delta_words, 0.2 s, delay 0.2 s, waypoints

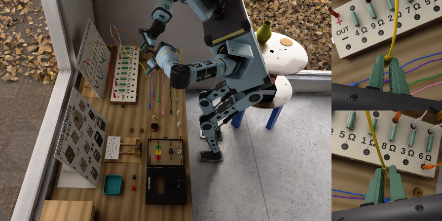R -98 1300 1718, -50 86 3, -41 -27 87, 10. L -54 1283 1465, -48 88 5, 53 24 81, 10. Base. Camera 1420, 3 74 67, 100 -4 0

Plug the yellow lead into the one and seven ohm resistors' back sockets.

R left 100 down 16 near 38 tipnear 17 cw 17 tipleft 17 close 10 L left 83 up 2 away 13 tipaway 18 ccw 15 tipleft 15 close 10 B500500500
